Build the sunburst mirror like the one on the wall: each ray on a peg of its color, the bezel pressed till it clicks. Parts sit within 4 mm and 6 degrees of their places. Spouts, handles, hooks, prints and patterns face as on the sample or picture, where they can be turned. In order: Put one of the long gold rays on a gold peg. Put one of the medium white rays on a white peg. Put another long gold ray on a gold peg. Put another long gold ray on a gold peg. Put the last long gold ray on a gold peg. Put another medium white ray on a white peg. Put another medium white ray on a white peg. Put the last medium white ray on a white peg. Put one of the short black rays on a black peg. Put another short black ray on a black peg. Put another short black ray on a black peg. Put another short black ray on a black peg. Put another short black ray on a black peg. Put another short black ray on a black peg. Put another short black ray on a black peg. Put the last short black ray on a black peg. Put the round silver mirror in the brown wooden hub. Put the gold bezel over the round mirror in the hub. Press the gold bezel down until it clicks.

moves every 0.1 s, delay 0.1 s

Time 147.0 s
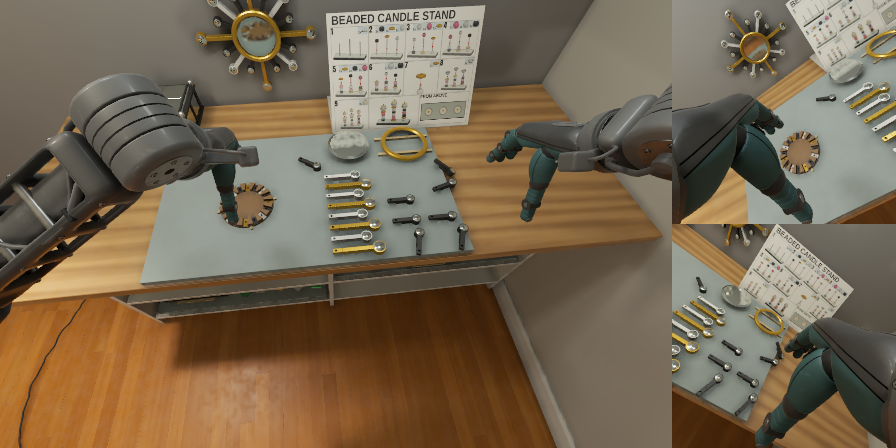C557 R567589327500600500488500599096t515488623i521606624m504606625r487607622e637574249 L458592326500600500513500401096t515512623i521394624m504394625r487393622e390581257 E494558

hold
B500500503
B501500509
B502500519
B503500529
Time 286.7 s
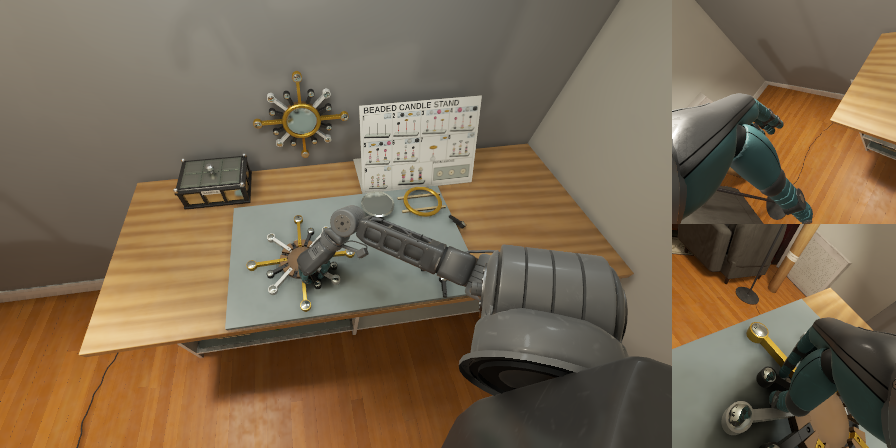C554 R485696344496600498412496453011t515527624i515563625m506543573r490540565e581638312 L398594240500600500593500463096t515512623i521394624m504394625r487393622e424583147 E432554

hold
R500495500t500501500
R500489500
R500482500t500503500
R501480500t500501500i500502500
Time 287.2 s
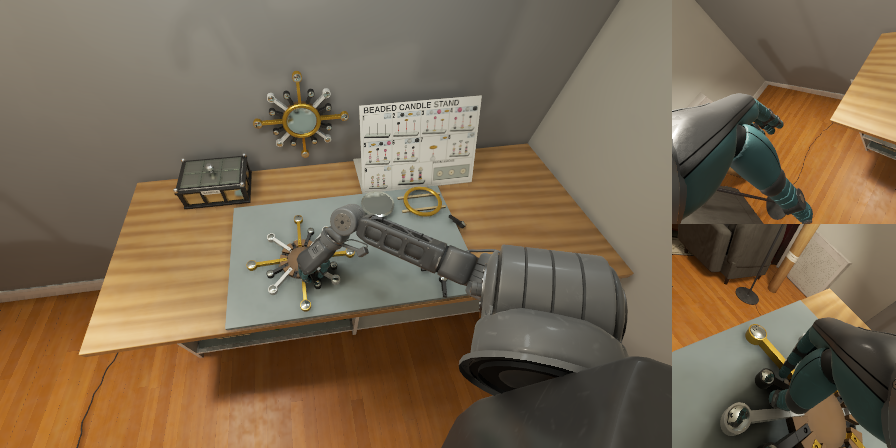C554 R485694344496600498412496453010t515528625i515563625m506543574r490540566e581637313 L398594240500600500593500463096t515512623i521394624m504394625r487393622e424583147 E432554

R507485499500502500500e508498496
R517491499500503500500e515498490
R533496498500506500500e527495481
R546496498500509500500e537491473
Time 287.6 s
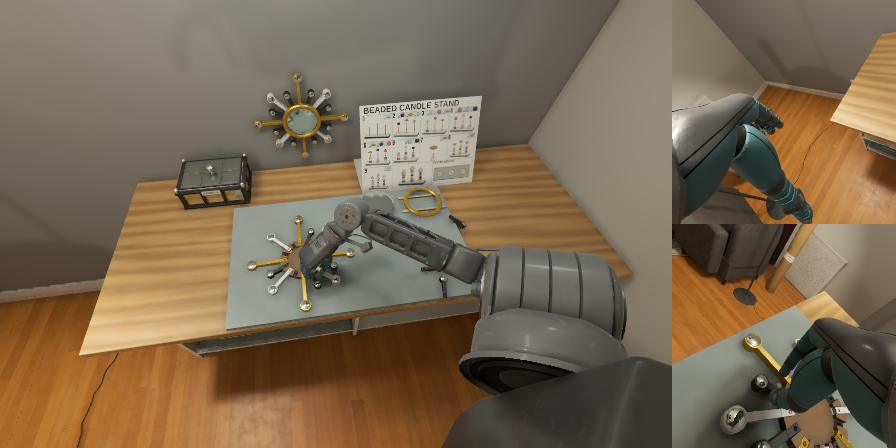C554 R488688344496600499411496454010t515529625i515564625m506544574r490540566e585636311 L398594240500600501593500463096t515512623i521394624m504394625r487393622e424583147 E432554

R557497498500512499500e543487464
R562498497500512499500e542485458
R565499497500513499500
R565499497500513499500
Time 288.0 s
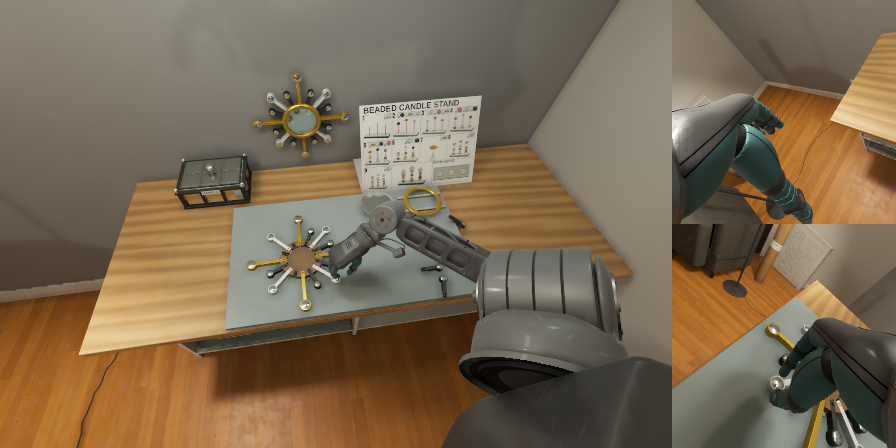C554 R509687343496600499405496468010t515529625i515564625m506544574r490540566e601632298 L398594240500600501593500463096t515512623i521394624m504394625r487393622e424583147 E432554

R565500497500513499500
R565501497500512499500
R565502497500512498500
R565503497500513498500
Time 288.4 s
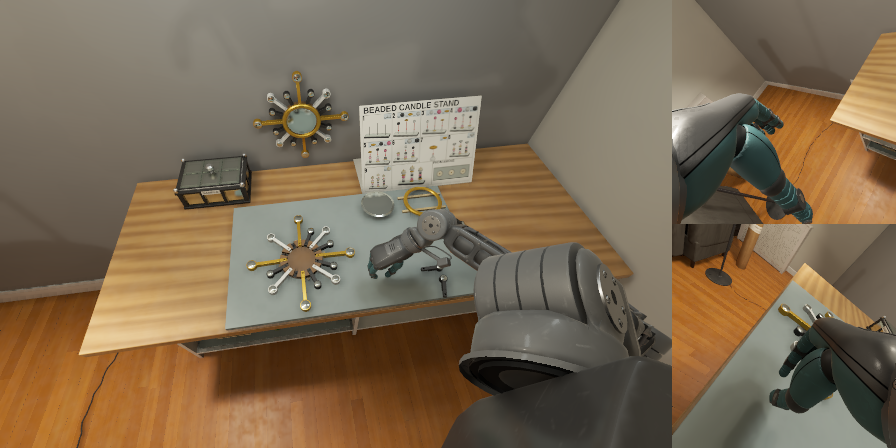C554 R536686342497600500401497485010t515529625i515564625m506544574r490540566e613623279 L398594240500600501593500463096t515512623i521394624m504394625r487393622e424583147 E432554

R564504497500513499500
R564505496500513499500
R557505497500511499500
R548505497499509499500
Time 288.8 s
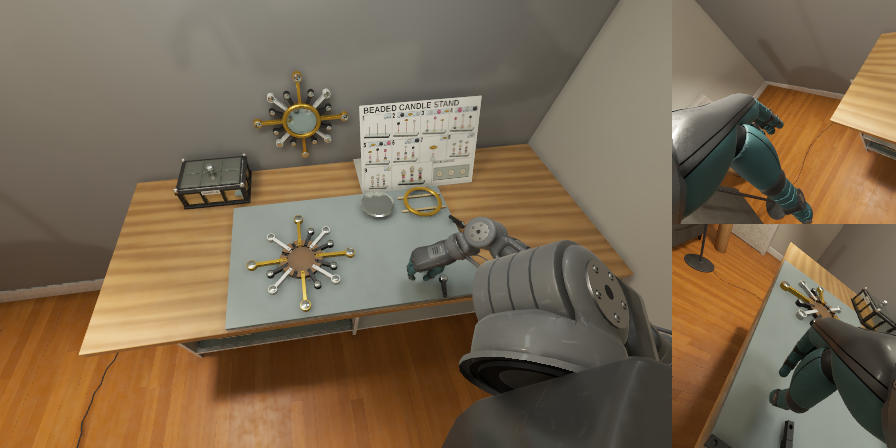C554 R562687340499600501400499503010t515529625i515564625m506544574r490540566e618615263 L398594240500600501593500463096t515512623i521394624m504394625r487393622e424583147 E432554

R534505498499507499500
R522505499500505499500
R510504500
hold
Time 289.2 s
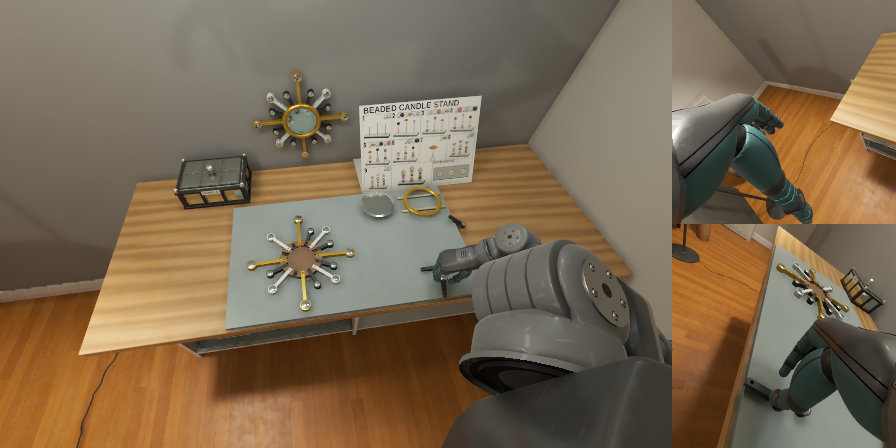C554 R577689339500600500401500514010t515529625i515564625m506544574r490540566e618612257 L398594240500600501593500463096t515512623i521394624m504394625r487393622e424583147 E432554

hold
hold
hold
R500505499
R500511499
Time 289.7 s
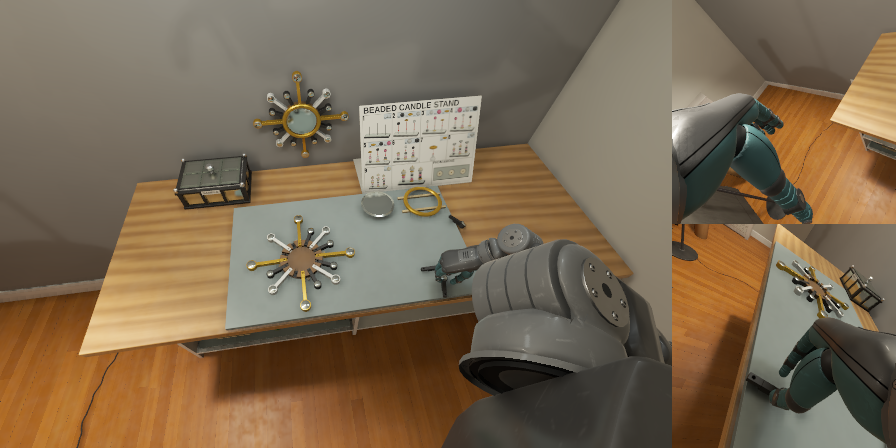C554 R578690340500600500401500514010t515529625i515564625m506544574r490540566e618612257 L398594240500600500593500463096t515512623i521394624m504394625r487393622e424583147 E432554

R500513499
R499511500
R500509500
R500506500t500506499i500496500
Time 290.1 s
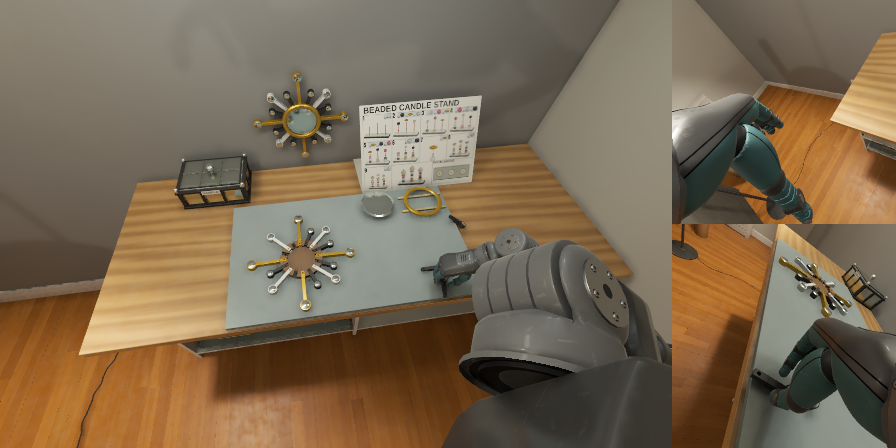C554 R578694339500600500401500514010t515529625i515564625m506544574r490540566e617614257 L398594240500600500593500463096t515512623i521394624m504394625r487393622e424583147 E432554

R500503500
Rt500505500i500496500
Rt499503500i500496500
Rt499503500i500496500
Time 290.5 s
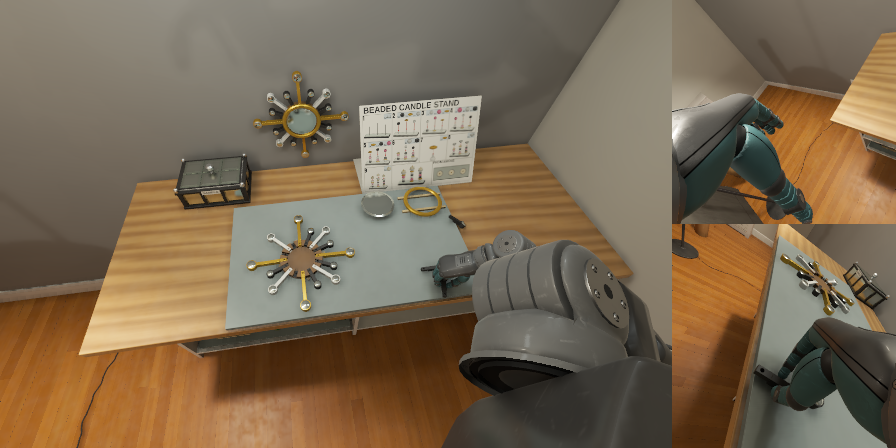C554 R578696339500600500401500514003t515534624i516560625m506544574r490540566e617615258 L398594240500600500593500463096t515512623i521394624m504394625r487393622e424583147 E432554

Rt500504500i501495500
Rt500501500i500498500
Rt501505498i501495498m500500498r500500499
R500499500t501507497i501493497m500500497r500500497
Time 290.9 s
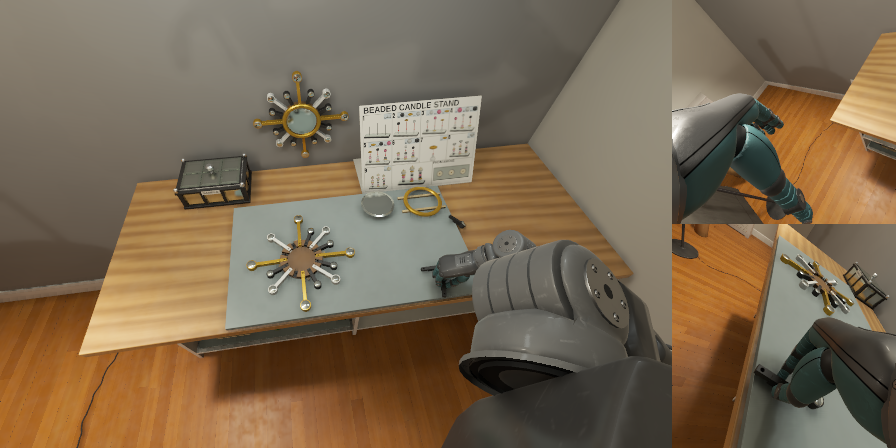C554 R578696339500600500401500514000t515535625i516558626m506544574r490540566e617615258 L398594240500600500593500463096t515512623i521394624m504394625r487393622e424583147 E432554

R500495500t501509498i501492498m500500497
R500490500m500500497r500500497
R500484500t501508498m500500497r500500497e501497496
R499481500m500500497e497501493
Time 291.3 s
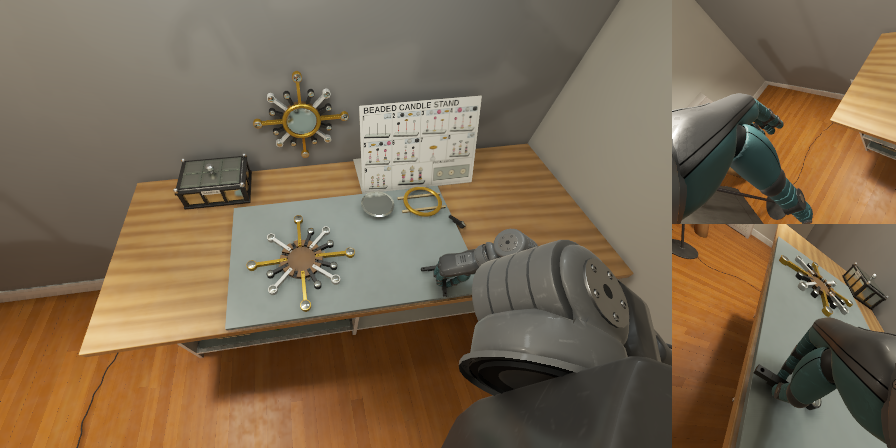C554 R578694339500600500401500514000t515536624i516557626m506544571r490540562e617614257 L398594240500600500593500463096t515512623i521394624m504394625r487393622e424583147 E432554

R492484502500498501500m500500497r500501497e494508496
R483490504500494501500e495510505
R467493508501489501500m500500497
R454494511501484501500r500501499
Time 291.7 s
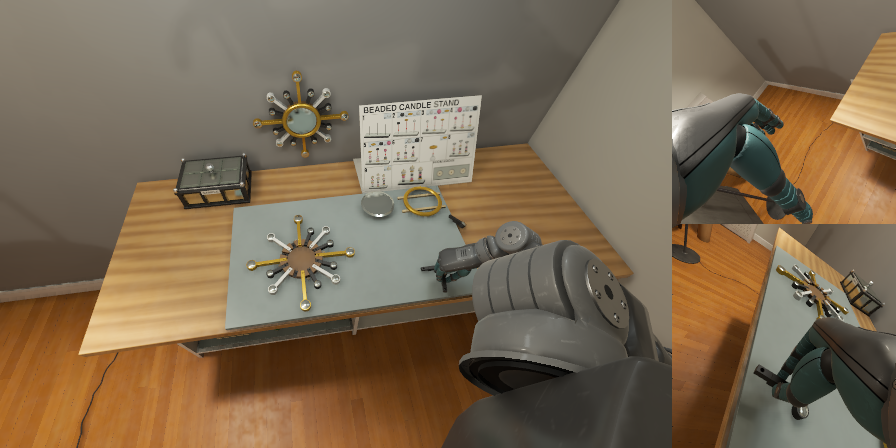C555 R578691341499600501401499511000t515536624i516557626m506544567r490541559e619620258 L401597242500600500593500462096t515512623i521394624m504394625r487393622e427586149 E432554

R441494513501480502500
R436495514501478503500
R433496515501477503500
R433497515500477503500
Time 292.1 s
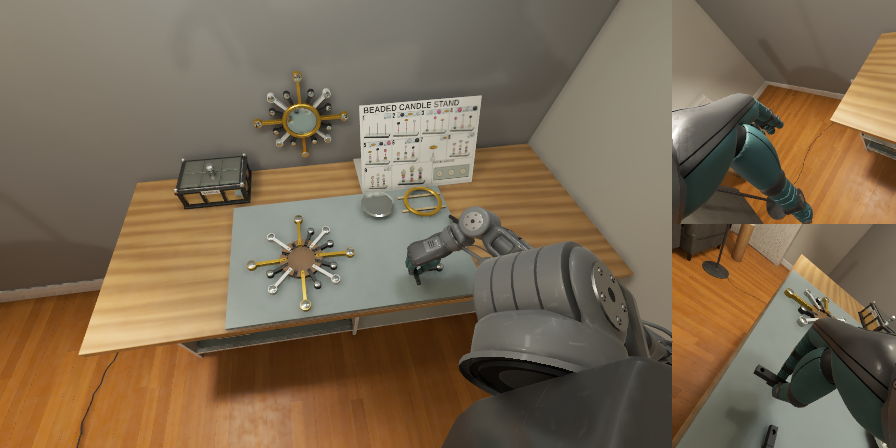C555 R557689346497600501401497485000t515536624i516557626m506544565r490542558e618625273 L401597242500600500593500462096t515512623i521394624m504394625r487393622e427586149 E432554

R433497515500477503500
R433498515500477503500
R434499515500477503500
R433500515500477503500
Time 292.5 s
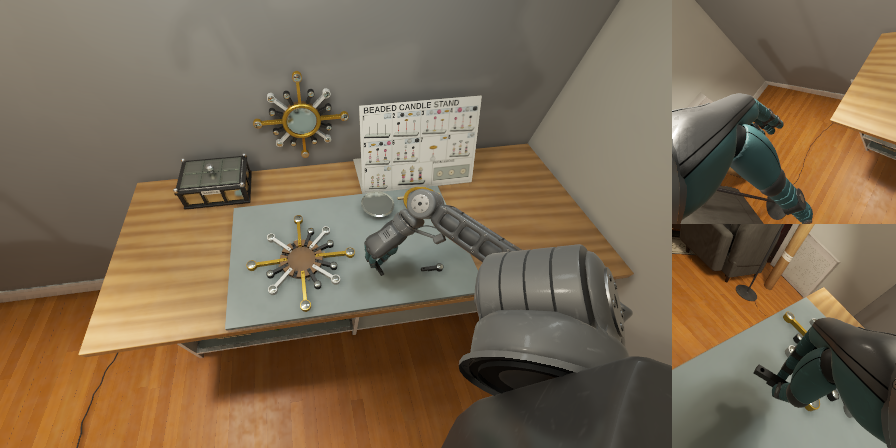C555 R530688352493600500411493454000t515536624i516557626m506544565r490542558e609632299 L401597242500600500593500462096t515512623i521394624m504394625r487393622e427586149 E432554

R433501514500477503500
R433502514500478503500
R436503514500479503500
R439503514499480503500
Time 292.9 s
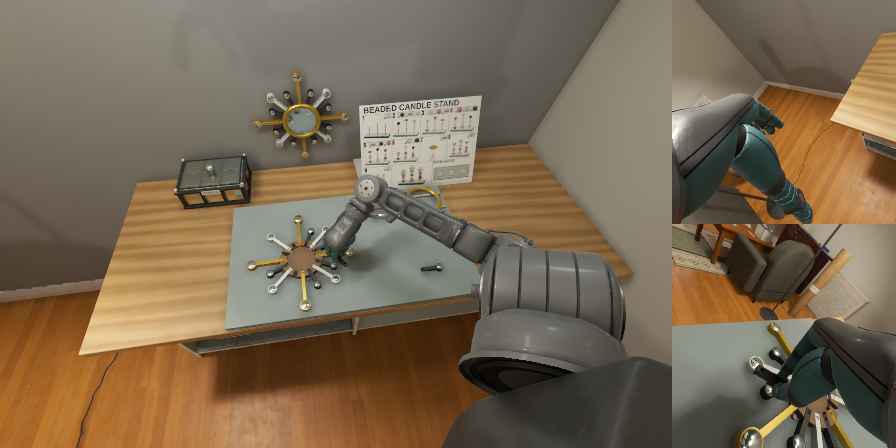C555 R503689358490599496431490429000t515536624i516557626m506544565r490542558e588634322 L401597242500600500593500462096t515512623i521394624m504394625r487393622e427586149 E432554

R442503513499480503500
R443503512500481502500
R446503511500482502500
R452504511500484502500
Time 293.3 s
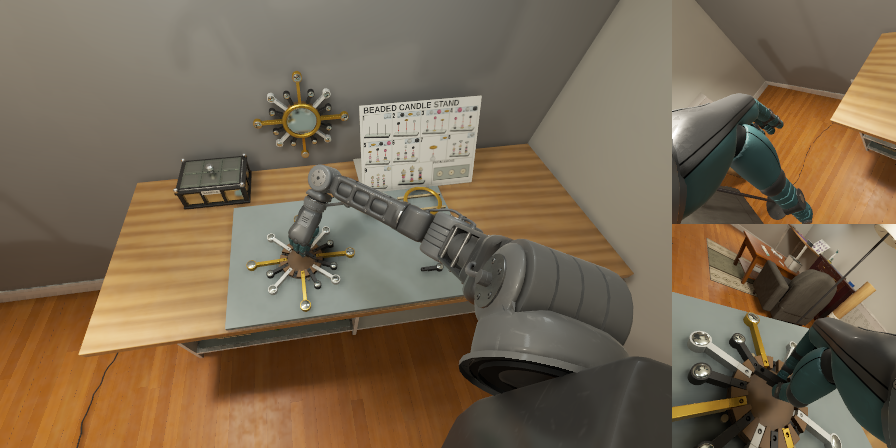C555 R479691364488599491453487413000t515536624i516557626m506544565r490542558e559633335 L401597242500600500593500462096t515512623i521394624m504394625r487393622e427586149 E432554

R458504510500486501500
R467505508500490501500
R475505506500493501500
R487504504500496500500
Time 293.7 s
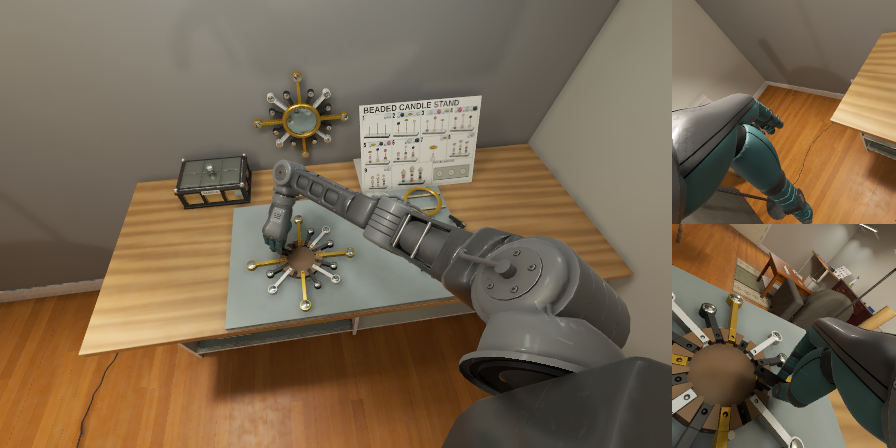C555 R462693368488599488472485405000t515536624i516557626m506544565r490542558e530625338 L401597242500600500593500462096t515512623i521394624m504394625r487393622e427586149 E432554

hold
hold
hold
R500501500500500500500
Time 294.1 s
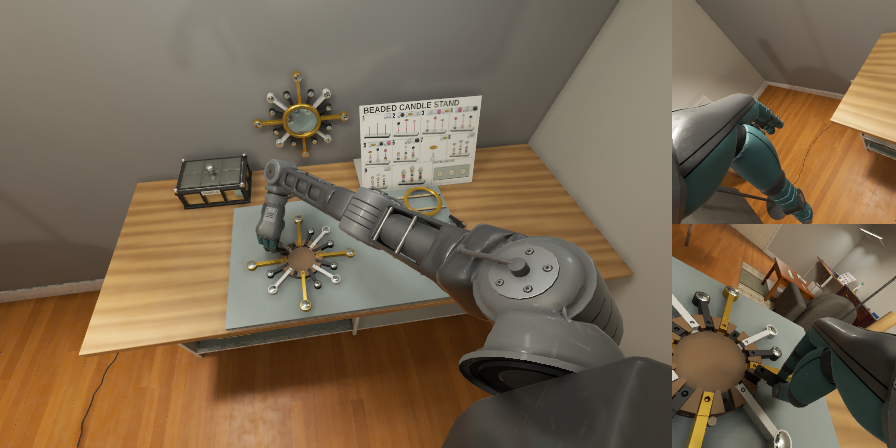C555 R459694369488598487475484404000t515536624i516557626m506544565r490542558e521619337 L401597242500600500593500462096t515512623i521394624m504394625r487393622e428586149 E432554

hold
hold
R500503501499500500500
R500504500498499500500
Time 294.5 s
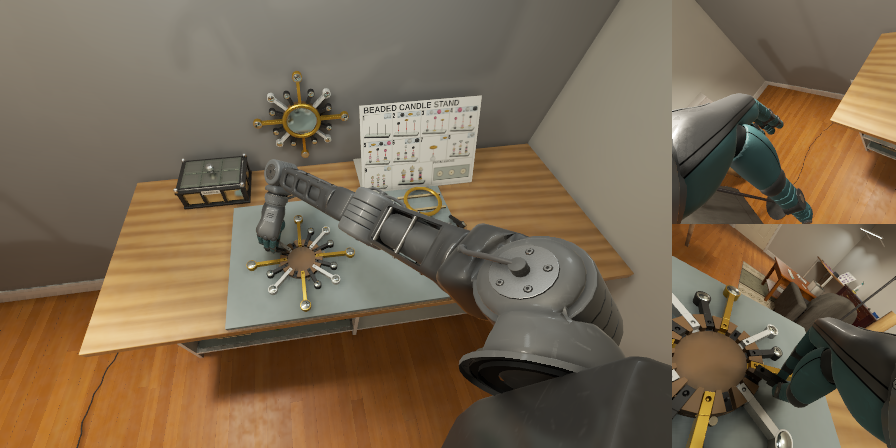C555 R459694369488598487475484404000t515536624i516557626m506544565r490542558e520619337 L401597242500600500593500462096t515512623i521394624m504394625r487393622e427586149 E432554

Re477480499
hold
hold
hold
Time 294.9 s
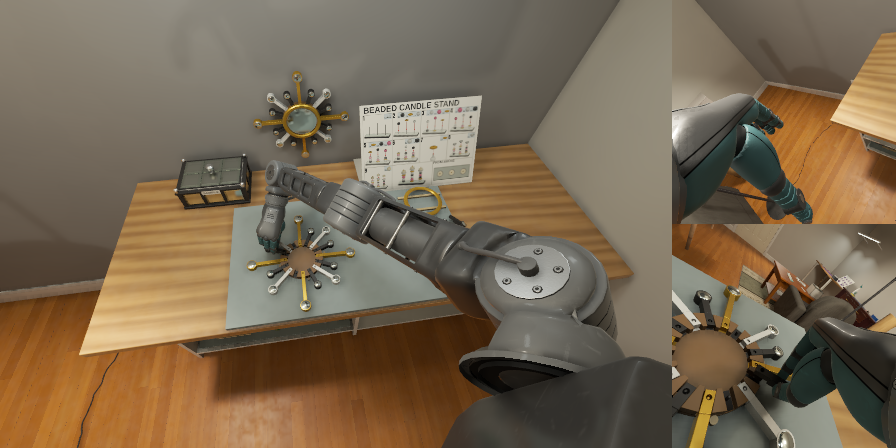C554 R455691367488598485476482404000t515536624i516557626m506544565r490542558e509609335 L398594240500600500593500463096t515512623i521394624m504394625r487393622e424583147 E432554

hold
Re507508501 L500501500
Re516518502 L500505500e500505500
Re521525503 L500510500e500509500
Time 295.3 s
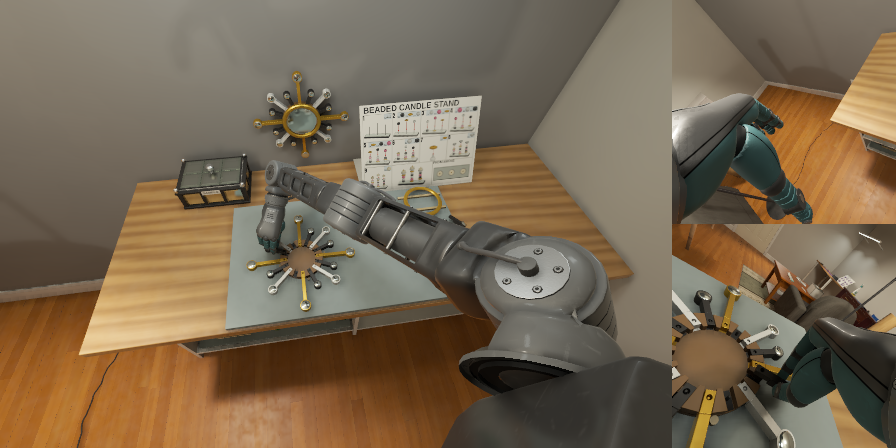C554 R455691367488598485476483404000t515536624i516557626m506544565r490542558e510610336 L398594240500600500593500463096t515512623i521394624m504394625r487393622e424583147 E432554

Re521528504 L500514500e500514500
R500499500e519528504 L500516500e500517500
Re516526503 L500517500e500518500
Re513523503 L500517500e500518500
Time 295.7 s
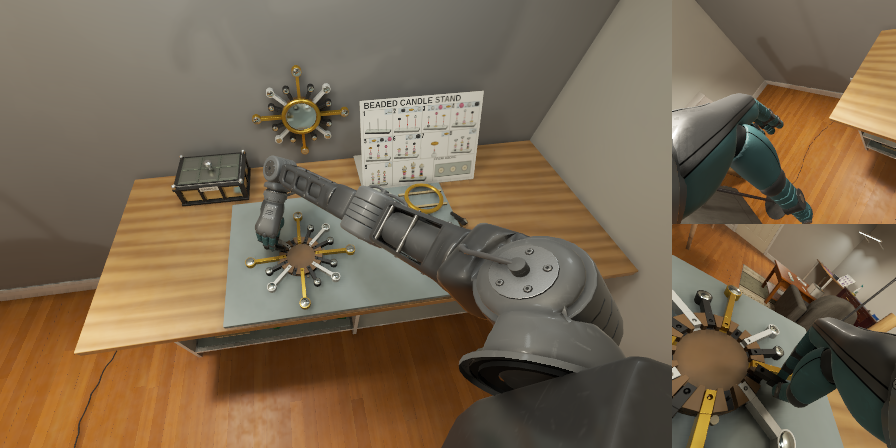C554 R456687366489598485477483404000t515536624i516557626m506544565r490542558e520616337 L400595239500600500593500463096t515512623i521394624m504394625r487393622e427583146 E432554

R500500499e510519503 L500516500e500516500
R500501500t501507498i502492497e507514503 L500513500e500513500
Re503508502 L500507500e500508500
L500503500
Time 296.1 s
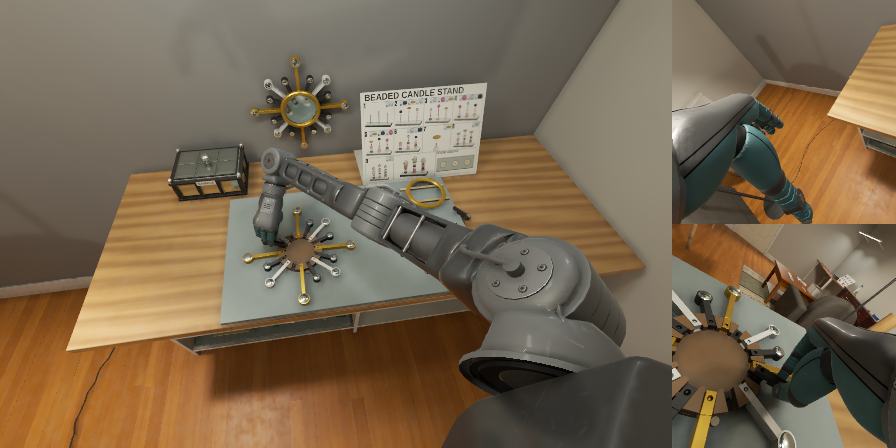C553 R455679370489598486476483404000t515536624i516557626m506544565r490542558e523616341 L397593243500600501593500462096t515512623i521394624m504394625r487393622e423582150 E432554

hold
hold
hold
hold
R499502499498503500500
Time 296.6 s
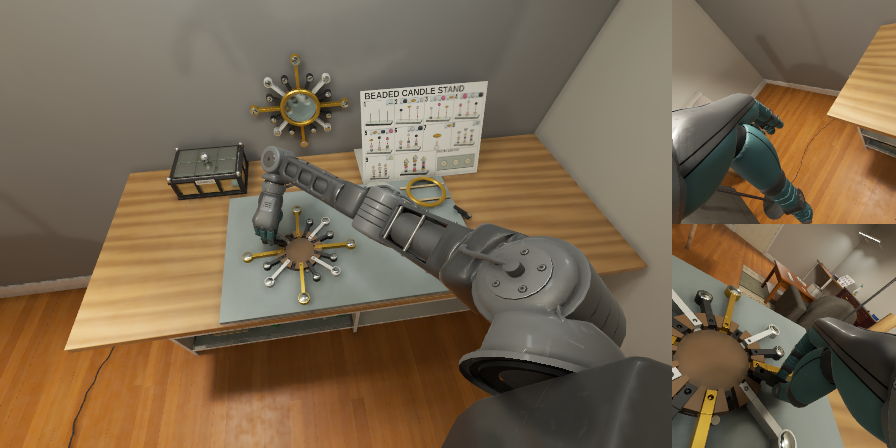C553 R455677370488598485476483404000t515536624i517557626m506544565r490542558e523615341 L397592243500600501593500462096t515512623i521394624m504394625r487393622e423581150 E432554

R499505499496504499500
R499507500497503499500
R499506501
R501504502
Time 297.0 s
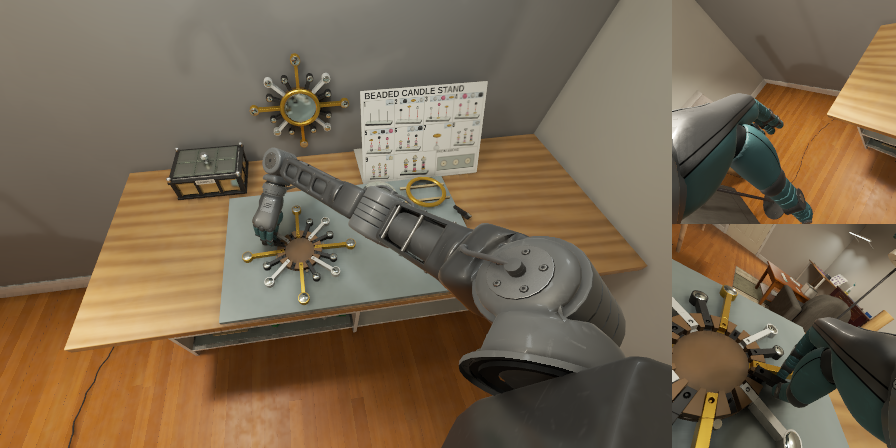C553 R454679370489598482472480406000t515536624i517557626m506544565r490542558e521614341 L397592243500600500593500462096t515512623i521394624m504394625r487393622e423581150 E432554

R501502503
R500502501504501498500
R499504498507501496500
R500506496508501493500
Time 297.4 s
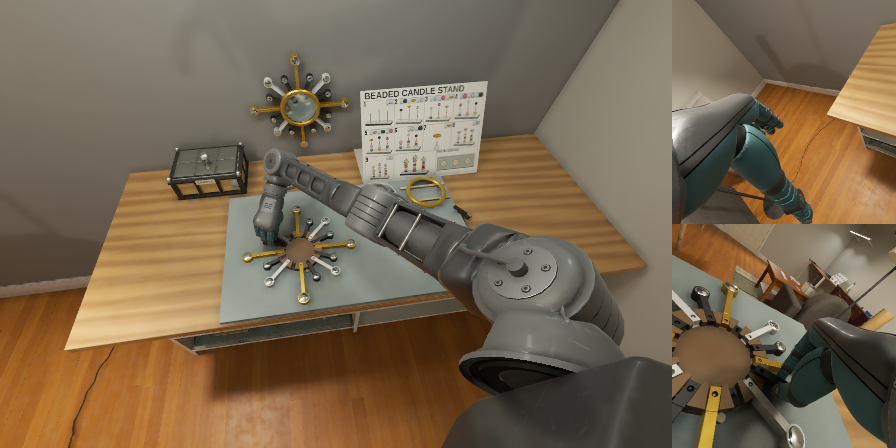C553 R454680371489598484472482406000t515536624i517557626m506544565r490542558e520614341 L397592243500600501593500462096t515512623i521394624m504394625r487393622e423581150 E432554

R498506498507500492500t501505499i500494498
R497504499505500495500t501502499i500498499
Rt500499500i500501500
Rt499497500i500503500
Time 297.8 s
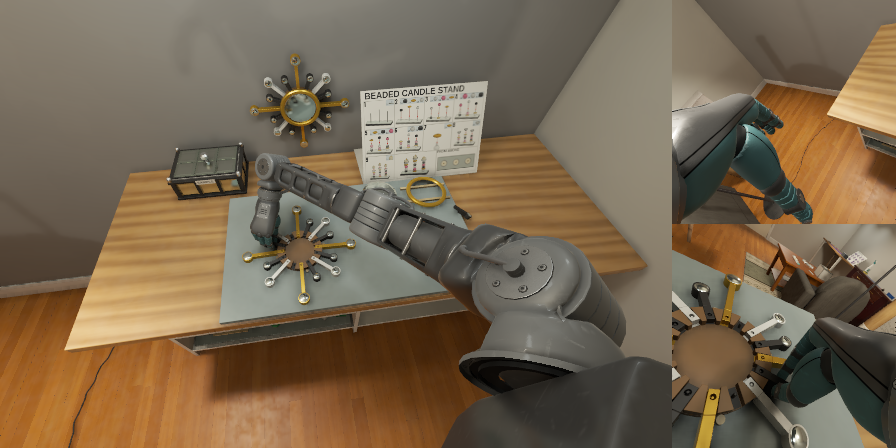C553 R454682370498600494470493405000t516536625i516557626m506544565r490542558e521616340 L397592243500600500593500462096t515512623i521394624m504394625r487393622e423581150 E432554

Rt500495500i500505500
hold
Rt500496500
Rt500497500
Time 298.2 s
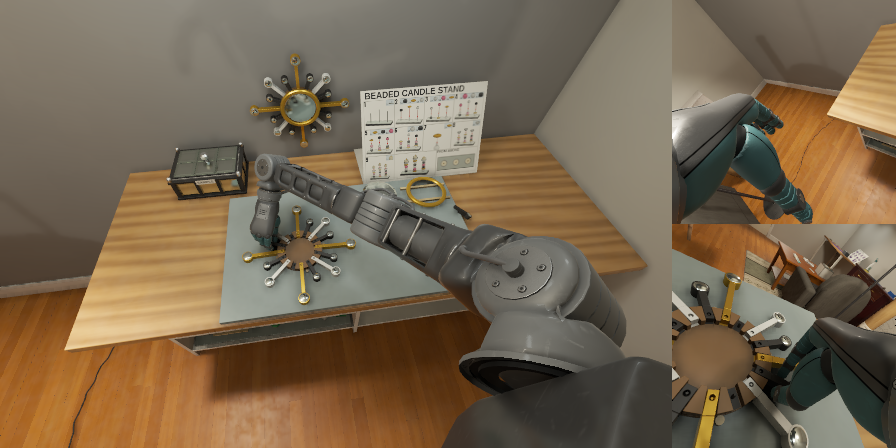C553 R454682370498600494470494405005t515533624i517561626m506544565r490542558e522616340 L397592243500600500593500462096t515512623i521394624m504394625r487393622e423581150 E432554

Rt500497500
hold
Rt500497501
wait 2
R501495500
R501489500
R500482500t500501500m500500502r500499502
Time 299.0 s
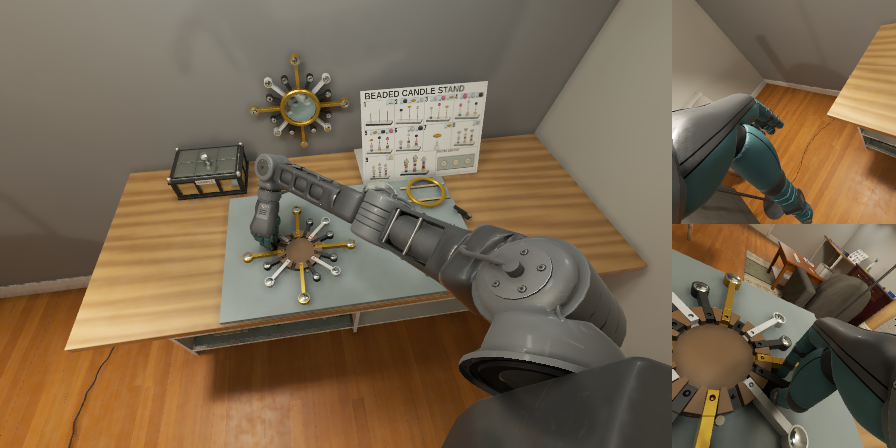C553 R454682370498600494470494405009t515530625i517562626m506544565r490542558e522616340 L397592243500600500593500462096t515512623i521394624m504394625r487393622e423581150 E432554

R501480500t500499500i499503500m500499505r500499505
R507485499500499500500m500500504r500499506
R517492498500498499500t500499500i499502500m500501504r500499505
R532497496500497499500m500501504
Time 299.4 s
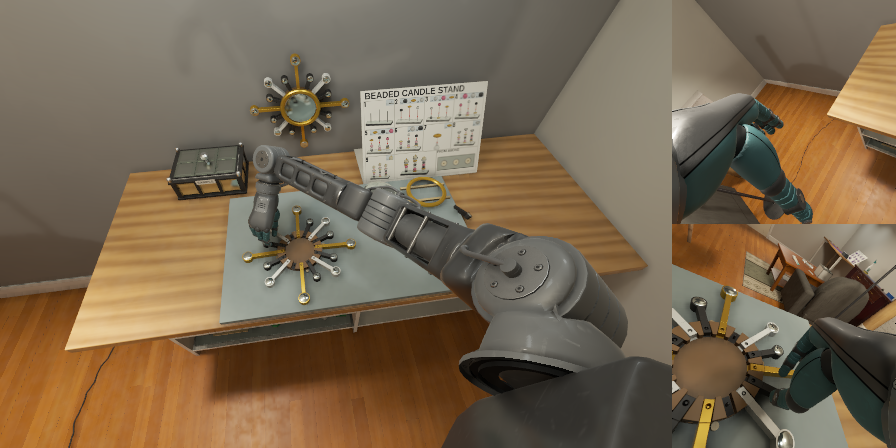C553 R455675370498600494470494405010t515529625i516565626m506543569r490541562e526616341 L397592243500600501593500462096t515512623i521394624m504394625r487393622e424581150 E432554

R545497495500495500500m500500502r500500502
R557498494500494500500m500500502
R563498493500494500500m500500502
R565499493500494500500
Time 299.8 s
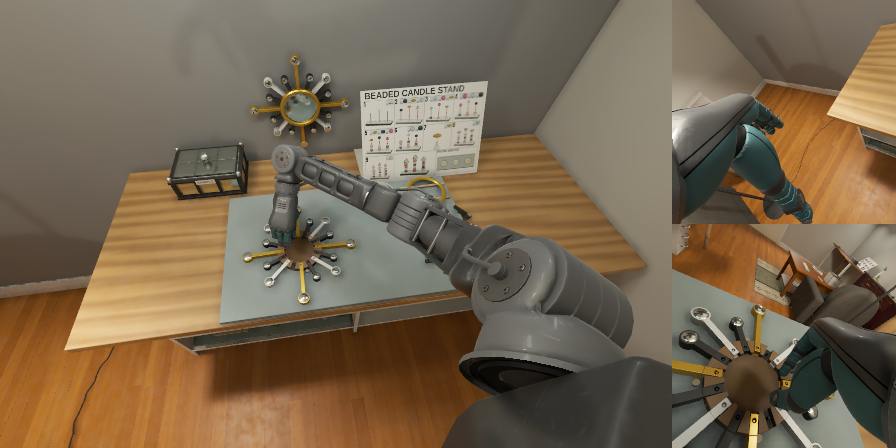C553 R472673368499600495477495403011t515528625i516565626m506544572r490540566e544620343 L397592243500600501593500462096t515512623i521394624m504394625r487393622e423581150 E432554

R566499494500493500500e566481506
R566500493500493499500e563473506
R566500493500493499500
R565501492500493500500
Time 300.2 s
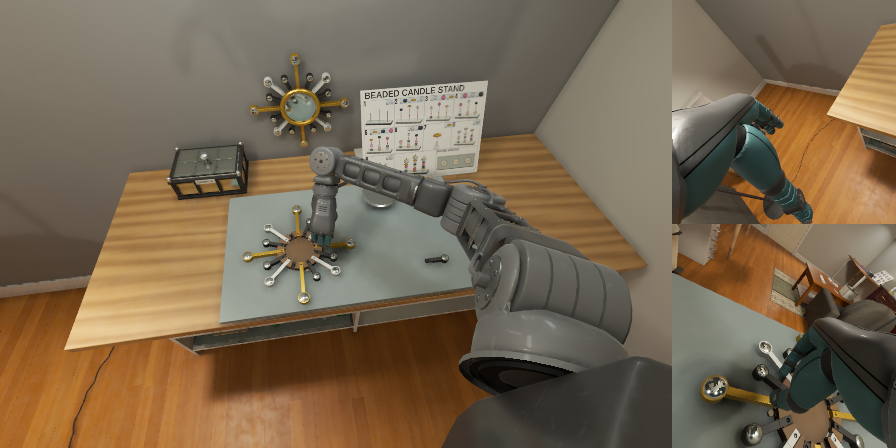C554 R500678358500600497487497401011t515528625i516565626m506544574r490540566e573620338 L400598236500600501593500463096t515512623i521394624m504394625r487393622e427588143 E432554

R566502492500493500500
R567502493501493499500
R567503493501494499500
R565503492501493499500
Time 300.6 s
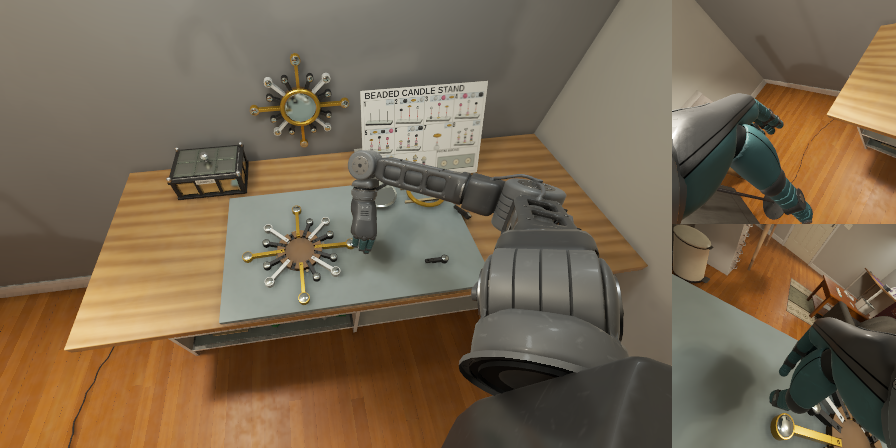C554 R525678355499600498497497400011t515528625i516565626m506544574r490540566e594613332 L400598236500600501593500463096t515512623i521394624m504394625r487393622e427587143 E432554

R565503492500493499500
R565503493500493499500
R564504493501494499500
R558505493501494499500e524497468
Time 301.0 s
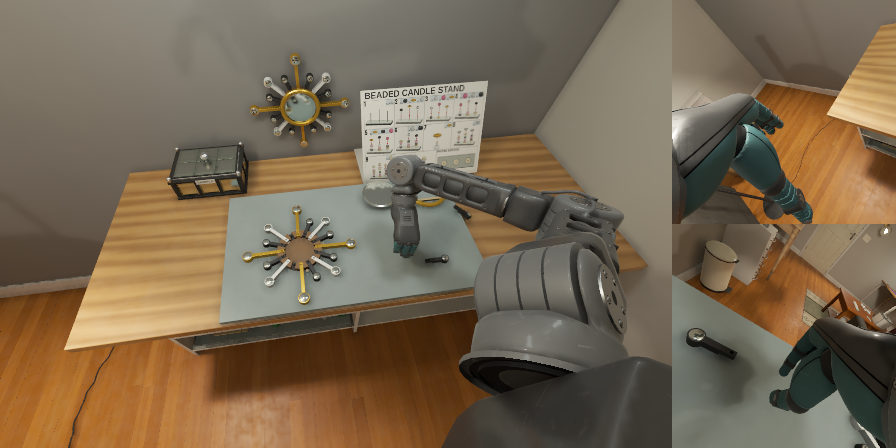C554 R552679352500600498506498400011t515528625i516565626m506544574r490540566e609611319 L400598236500600501593500463096t515512623i521394624m504394625r487393622e427587143 E432554

R548505494501495500500
R533505496500496500500
R522504498500497499500
R510503499
